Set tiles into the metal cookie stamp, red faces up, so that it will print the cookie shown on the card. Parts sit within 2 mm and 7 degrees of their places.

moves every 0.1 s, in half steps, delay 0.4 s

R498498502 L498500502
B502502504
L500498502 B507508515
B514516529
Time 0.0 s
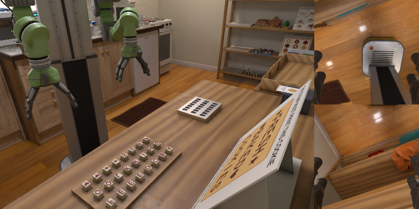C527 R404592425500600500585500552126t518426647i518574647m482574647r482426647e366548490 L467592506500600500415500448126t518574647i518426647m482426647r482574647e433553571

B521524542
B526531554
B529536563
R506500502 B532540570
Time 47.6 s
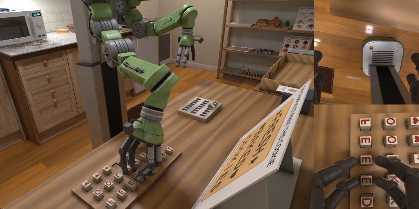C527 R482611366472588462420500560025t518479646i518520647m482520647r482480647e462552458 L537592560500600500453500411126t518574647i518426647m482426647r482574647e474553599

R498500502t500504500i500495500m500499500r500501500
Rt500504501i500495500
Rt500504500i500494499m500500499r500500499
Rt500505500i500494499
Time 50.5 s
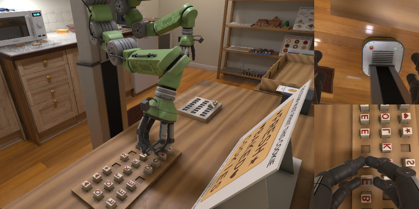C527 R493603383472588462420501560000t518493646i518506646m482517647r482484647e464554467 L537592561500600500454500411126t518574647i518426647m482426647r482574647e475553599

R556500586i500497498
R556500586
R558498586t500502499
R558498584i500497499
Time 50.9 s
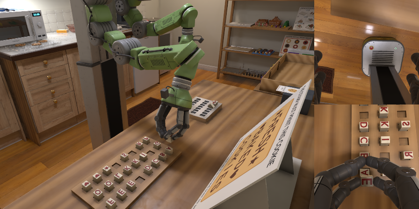C527 R506603401472588462420501560000t518493646i518506646m482517647r482484647e467555476 L537592561500600500454500411126t518574647i518426647m482426647r482574647e475553599

R556500584
R554500584
R554498584
R556498584
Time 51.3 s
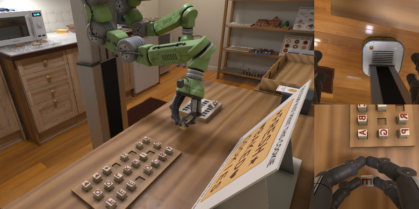C527 R519603419472588462420501560000t518493646i518506646m482517647r482484647e471555483 L537592561500600500454500411126t518574647i518426647m482426647r482574647e475553599

R556500586
R556500584
R554500582
R548502576
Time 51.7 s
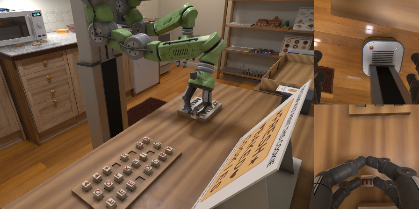C527 R531603437472588462420501560000t518493646i518506646m482517647r482484647e477554489 L537592561500600500454500411126t518574647i518426647m482426647r482574647e475553599

R542506564
R530510548
R520510532
R508506516
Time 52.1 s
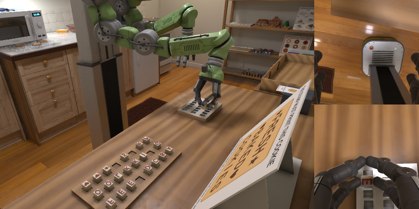C527 R544603455472588462420500560000t518493646i518506646m482517647r482484647e485551495 L537592561500600500454500411126t518574647i518426647m482426647r482574647e474553599

hold
hold
hold
hold
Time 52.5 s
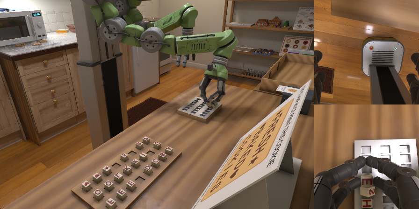C527 R551605465472588462420500560000t518493646i518506646m482517647r482484647e491549499 L537592561500600500454500411126t518574647i518426647m482426647r482574647e474553599

hold
R496500498
hold
hold
hold
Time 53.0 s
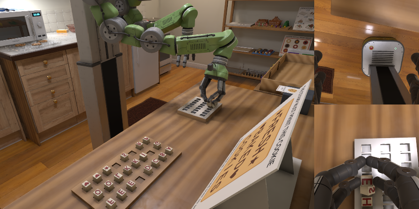C527 R551605465472588462420500560000t518493646i518506646m482517647r482484647e492549499 L537592561500600500454500411126t518574647i518426647m482426647r482574647e474553599

R498504500
R498510500
R498514500
R498516500
R498516500
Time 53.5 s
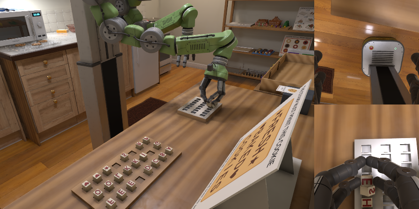C527 R550606464472588462420500560000t518493646i518506646m482517647r482484647e491549499 L537592561500600500454500411126t518574647i518426647m482426647r482574647e474553599

R498514500
R498512500
R498508500
R498504500
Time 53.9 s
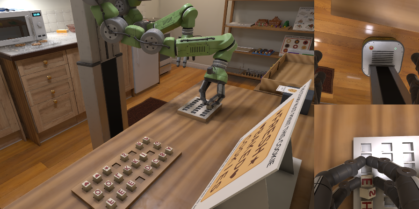C527 R550609464472588462420500560000t518493646i518506646m482517647r482484647e492551499 L537592561500600500454500411126t518574647i518426647m482426647r482574647e474553599

hold
hold
hold
Rt500501499i500498499r500504498
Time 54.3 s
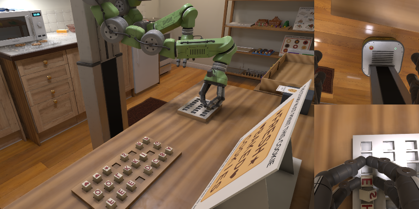C527 R551612464472588462420500560000t518493646i518506646m482516647r482484647e492552499 L537592561500600500454500411126t518574647i518426647m482426647r482574647e474553599

Rt500495500i500504500m500499499r500501499
Rt500490501i500511501m500502500r500497500
Rt500488501i500514501m500503500r500496500
Rm500503500
Ri500506500
hold
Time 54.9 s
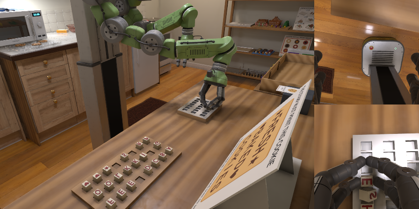C527 R550612464472588462420500560000t518492646i518506646m482517647r482484646e492552499 L537592561500600500454500411126t518574647i518426647m482426647r482574647e474553599

hold
hold
hold
R498490500
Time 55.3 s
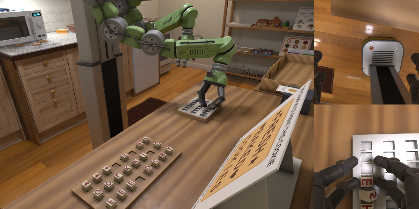C527 R550612464472588462420500560023t518480647i518519647m482520646r482480646e492552499 L537592561500600500454500411126t518574647i518426647m482426647r482574647e474553599

R498478500
R492472496
R486470488
R470476474
R452482458
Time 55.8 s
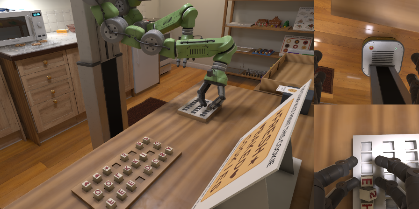C527 R551611464472588462420500560024t518480647i518520647m482520646r482480646e492552499 L537592561500600500454500411126t518574647i518426647m482426647r482574647e474553599

R432492444
R420496432
R414498426
R414500426e442510484 Le502502500
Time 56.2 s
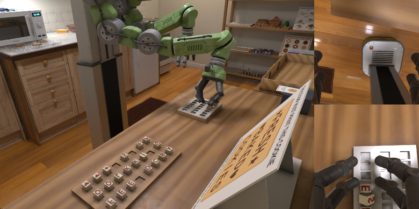C527 R546605460473589462420501560024t518480647i518520647m482520646r482480646e488551498 L537592561500600500454500411126t518574647i518426647m482426647r482574647e474553599

R416500428
R416500428
R416500428
R416498426
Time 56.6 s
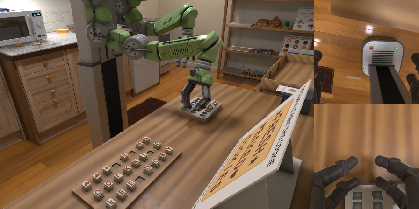C527 R529604446473589463420501560024t518480647i518520647m482520646r482480646e475555495 L537592561500600500454500411126t518574647i518426647m482426647r482574647e474553599

R416498426
R416498428
R416500428
R416502430
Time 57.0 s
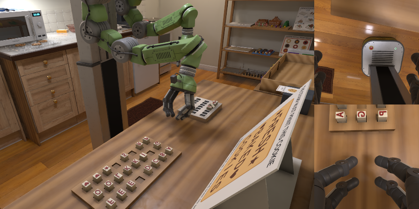C527 R511605430473589463420501560024t518480647i518520647m482520646r482480646e463558492 L537592561500600500454500411126t518574647i518426647m482426647r482574647e475553599

R424506436
R434512446
R452516460
R468516474
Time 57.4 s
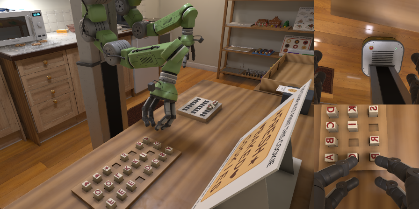C527 R492605414473589463420500560024t518480647i518520647m482520646r482480646e455560490 L537592561500600500454500411126t518574647i518426647m482426647r482574647e475553599

R484508488
R494502498
hold
hold
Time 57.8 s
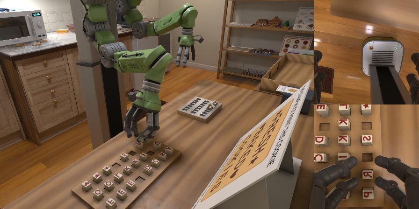C527 R480608403472589463420500560024t518480647i518520647m482520646r482480646e451562487 L537592561500600500454500411126t518574647i518426647m482426647r482574647e475553598

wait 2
R500498502
hold
R500498502
hold
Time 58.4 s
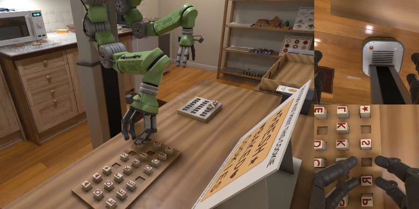C527 R478609402472588462420500560024t518480647i518520647m482520646r482480646e450562487 L537592561500600500454500411126t518574647i518426647m482426647r482574647e475553599

hold
R500506504
R500516504
R500520502
R500518502t500504500i500497500m500497500r500502500
R500512502t500506500i500495500m500495500r500504500
R498506502t500506500r500504500
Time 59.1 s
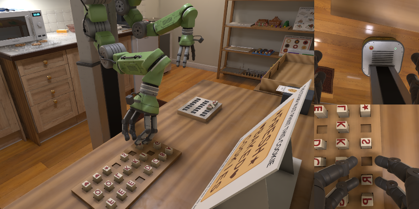C527 R479610403472588462420500560024t518480647i518520647m482520646r482480646e450563487 L537592561500600500454500411126t518574647i518426647m482426647r482574647e475553599

Rt500506500i500495500m500495500r500504500
Rt500506500i500495500m500499500r500499500
R498500502t500506500i500495500m500501500r500499500
Rt500506500i500495500m500501500
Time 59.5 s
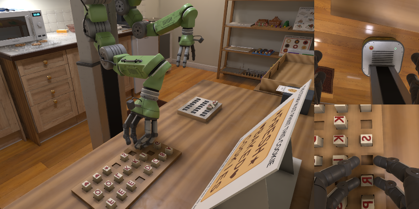C527 R479613402472588462420500560017t518484647i518517647m482517647r482482646e450564487 L537592561500600500454500411126t518574647i518426647m482426647r482574647e475553598

Rt500506500i500495500
Ri500495500
Ri500495500
Rt500504498i500495498m500494498r500505499
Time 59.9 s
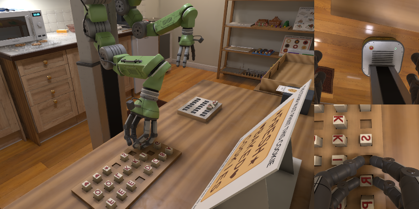C527 R479614403472588462420500560004t518491647i518512647m482517647r482481647e450564487 L537592561500600500454500411126t518574647i518426647m482426647r482574647e475553599

Rt500505497i500494497m500493498r500507498
Rm500493498
R498494502
R498490502
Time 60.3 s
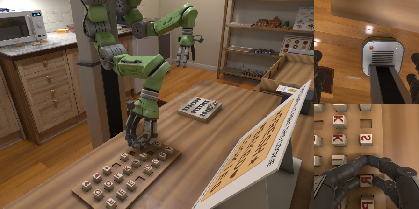C527 R479614402472588462420500560000t518495648i518508648m482517647r482481647e450564487 L537592561500600500454500411126t518574647i518426647m482426647r482574647e475553598

R500482502
R500476500i500495498
R500474500
R498478502
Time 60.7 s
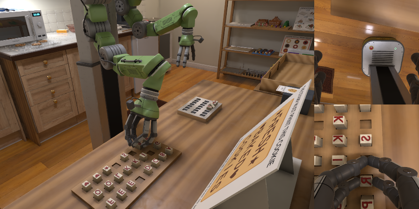C527 R479613403472588462420500560000t518496646i518508647m482515646r482483646e450564487 L537592561500600500454500411126t518574647i518426647m482426647r482574647e475553599

R498484502t500503499
hold
Ri500496498
Rt500503498
